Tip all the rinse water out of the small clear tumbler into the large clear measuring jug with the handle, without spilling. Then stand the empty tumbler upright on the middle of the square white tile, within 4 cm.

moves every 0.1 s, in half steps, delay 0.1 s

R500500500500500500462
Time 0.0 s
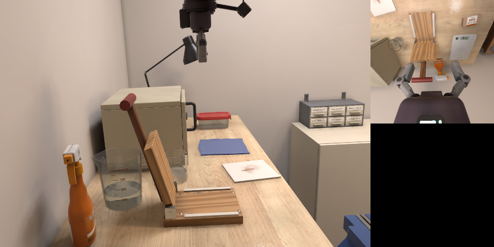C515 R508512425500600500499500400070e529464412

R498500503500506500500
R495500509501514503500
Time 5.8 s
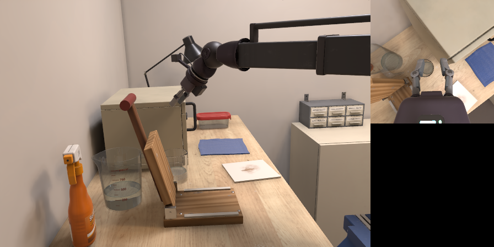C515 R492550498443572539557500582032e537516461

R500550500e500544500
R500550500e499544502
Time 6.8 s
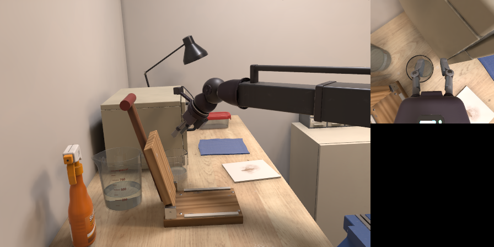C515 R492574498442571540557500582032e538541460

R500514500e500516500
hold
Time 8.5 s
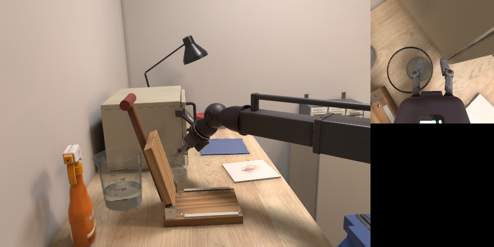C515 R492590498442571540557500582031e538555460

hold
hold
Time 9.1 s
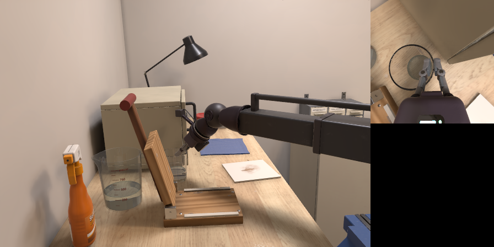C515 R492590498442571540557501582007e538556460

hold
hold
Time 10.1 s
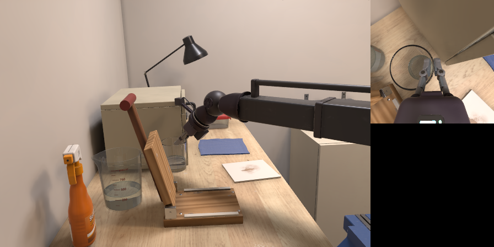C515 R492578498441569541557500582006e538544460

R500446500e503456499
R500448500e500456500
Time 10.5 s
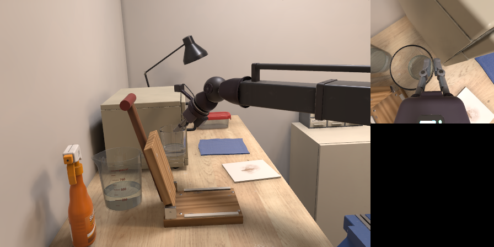C515 R492569498441569541557500582006e538536460

R501448498e502456501
R500446500e502456501
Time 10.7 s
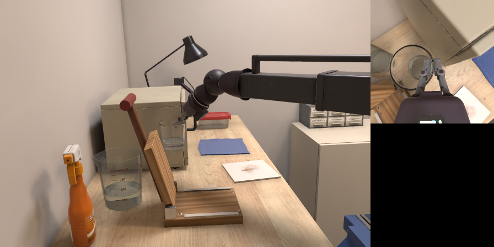C515 R492563498441569541557500583006e538529460

R500446500e503456499
R501446498e503456499
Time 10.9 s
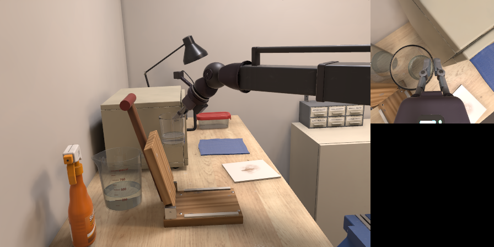C515 R492558498441569541557500582006e538524460

R501446498e503456499
R500446500e502456501
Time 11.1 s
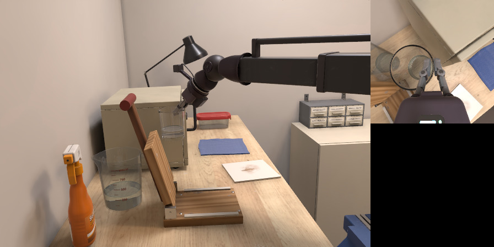C515 R492553498441569541557500582006e538519460

R500448500e500456500
R500454500e499456502
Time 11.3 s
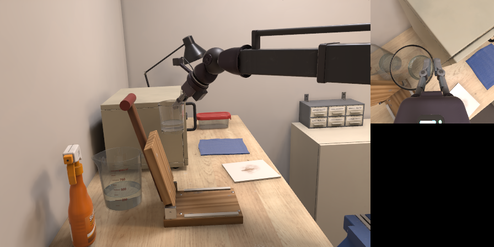C515 R492549498441569541557500582006e538516460

R501464498497500498500e498462503
R501480498e499478502
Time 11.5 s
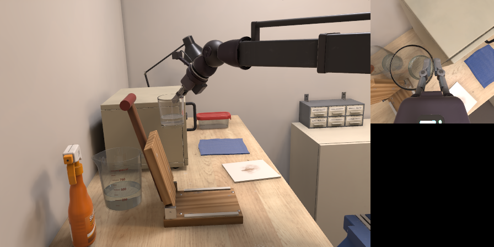C515 R492544498441570540557500582006e538511460

hold
R500500500
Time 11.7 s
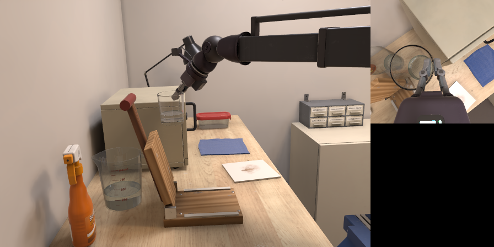C515 R492543498442571540557500582006e538508460

hold
hold
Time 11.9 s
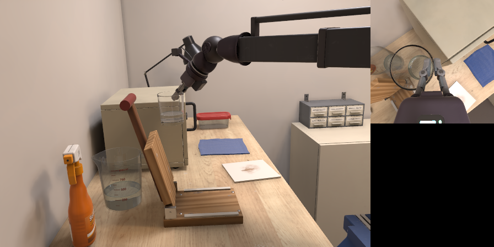C515 R492543498442571540557500582006e538509460

R499498497500496500500
R494498494498492499500
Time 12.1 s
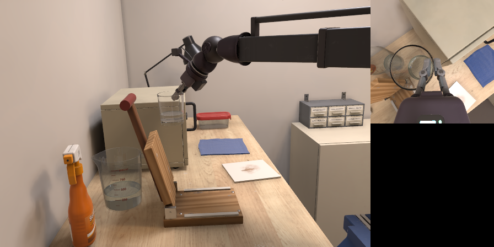C515 R492543498441571540556500583006e538509460

R489500491498486499500
R485500486500478500500
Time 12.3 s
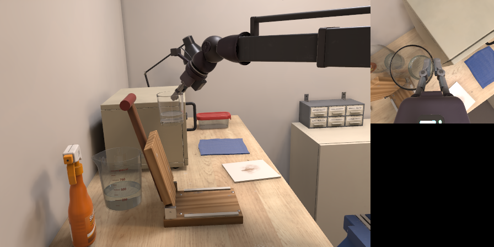C515 R491543497440571536551500586006e537508461

R480502483498470499500
R474502481499466497500
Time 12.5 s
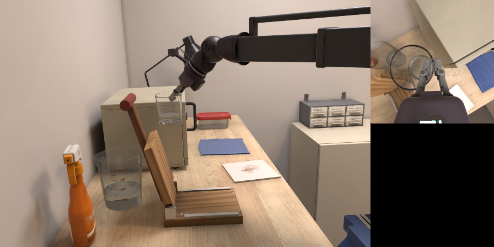C515 R489543496437571532545500589006e537508462

R471504482499464497500
R471504482499462497500
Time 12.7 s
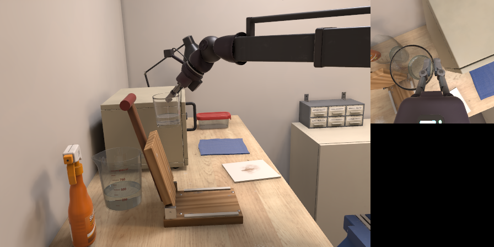C515 R485544493434572520529499596006e535508465

R472504485500462496500
R471506487500462496500
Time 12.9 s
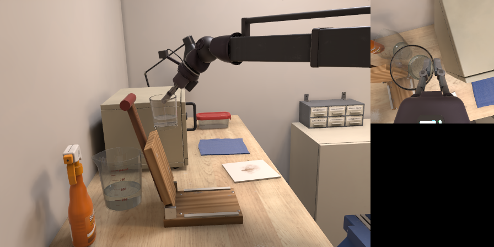C515 R482544492433574511515498599006e532508468

R468506487499464494500
R470506488500464493500
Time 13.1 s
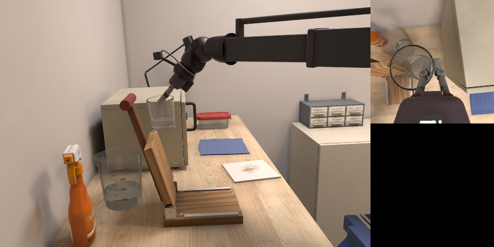C515 R479545490434575502501498600006e528509471

R470506488503464492500
R470506488501464494500
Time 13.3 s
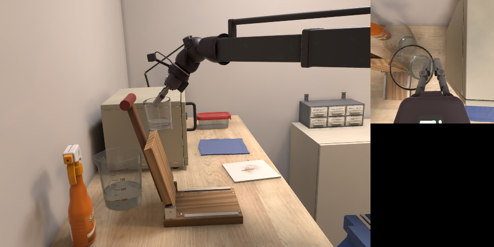C515 R475546489436577494487497599006e524508474

R467508489501464494500
R469508490504464493500
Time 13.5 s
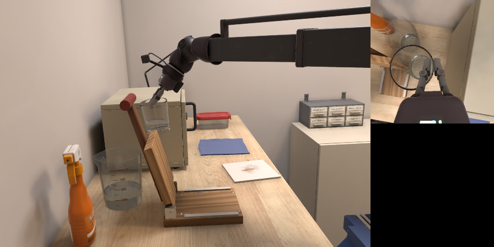C515 R471547488440578486473497596006e518508477

R469508490505464491500
R467506489505464491500
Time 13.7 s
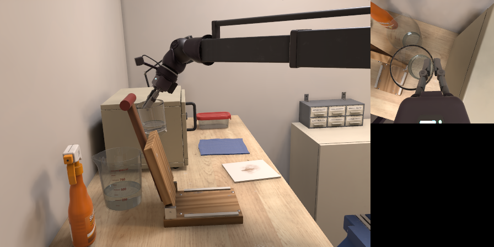C515 R468548487444581479460496592006e513508479

R467508489507464493500
R467508489507464493500
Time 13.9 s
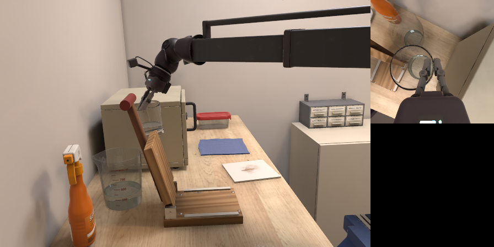C515 R465548486448582475451495587006e510508480

R467508489507464493500
R466508491509466494500
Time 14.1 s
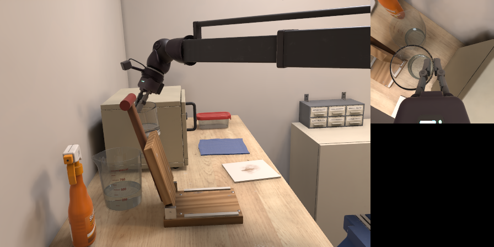C515 R460550484456585470436494577006e500508481

R465508488510466495500
R466510486511464493500
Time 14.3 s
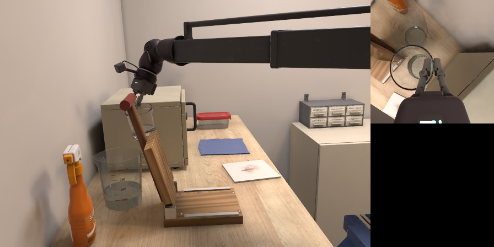C515 R457551484460586469429493570006e497508482

R468510487511466493500
R468508487513466494500
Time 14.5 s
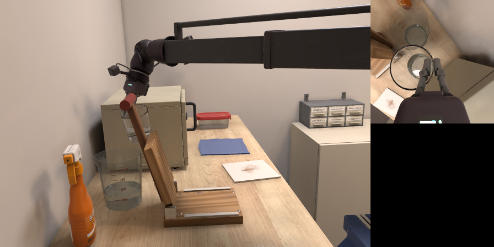C515 R453552482468589468418491557006e487508481

R467508484515466495500
R467508484515468495500
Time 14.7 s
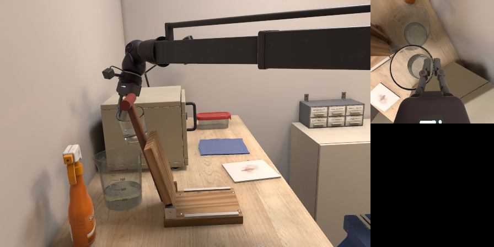C515 R449553480474591469411490545006e481508479

R470510484517468496500
R470510484517468499500
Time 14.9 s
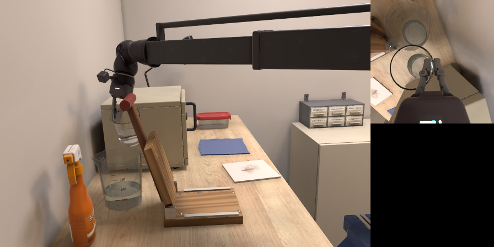C515 R446554479478593471407489536006e478508478

R470508484519468500500
R471506482522470499500
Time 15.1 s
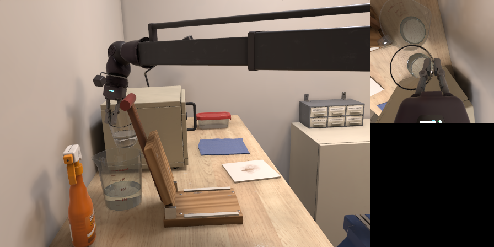C515 R442555477482595476403487521006e471508473

R474506481523472500500
R480504483526474504500
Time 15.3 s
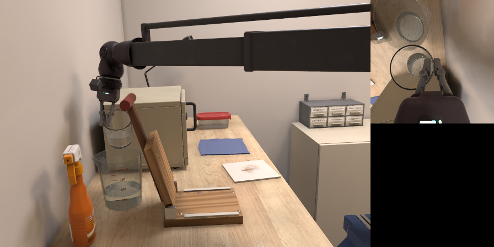C515 R439556475484597483401485509006e468508468

R484502483529478506500
R489500484532484506500
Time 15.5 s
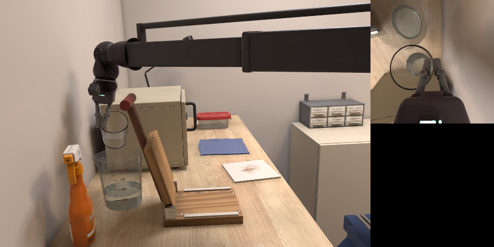C515 R437556473483598492402482498006e467508462

R497496479534492507500
R502492473534496509500
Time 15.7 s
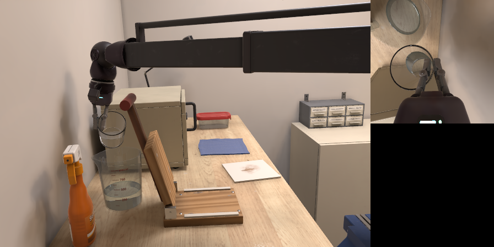C515 R436556471480598503402481492006e467508455

R509490475534500509500
R508488479532502508500
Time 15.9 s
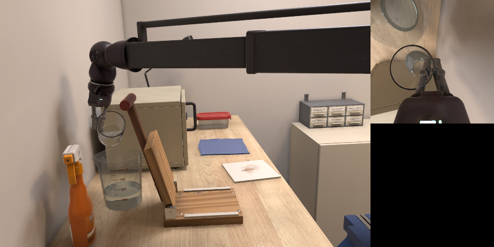C515 R437555468477596516403478489006e470508447

R505484484531500507500
R503482488529500506500
